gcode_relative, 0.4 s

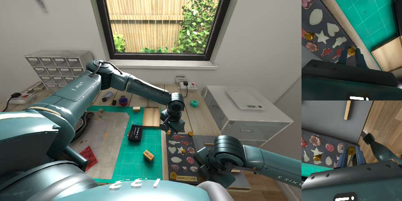R 312 -78 56, -1 0 -100, -58 -82 1, 25. L 439 105 53, -1 2 -100, 41 91 1, 23. Base. Head 28 40. Camera 104 40 545, 68 35 -64, 46 -89 0

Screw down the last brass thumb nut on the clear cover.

T1 G91 G1 X-0.1 Y0.4 Z-0.4 A-0.1 B0.1 C-1.5 S39.8
T2 G91 G1 X-0.1 Y0.4 Z-0.3 A0.1 B0.0 C-1.5 S38.1
